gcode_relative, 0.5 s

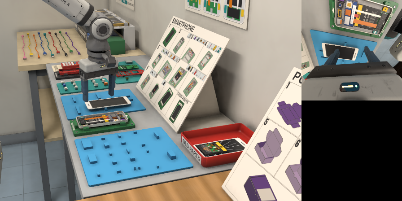R 485 122 66, -4 12 -99, -95 -31 0, 80. Base. Camera 309 -1012 492, 27 89 -37, 96 -30 0

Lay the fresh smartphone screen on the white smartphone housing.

G91 G1 X22.7 Y25.7 Z-3.0 A-3.9 B-1.0 C39.7 S80.1
